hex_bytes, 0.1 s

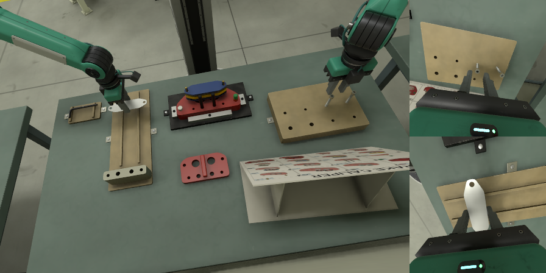R -367 680 499, 0 100 -1, 14 -1 -99, 43. L 336 617 457, 0 100 0, 99 0 14, 27. Base. Camera 1541, -10 89 45, 99 11 0

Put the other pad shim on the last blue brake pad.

8B8808729800800800BB2800800800800800800C1A800800800
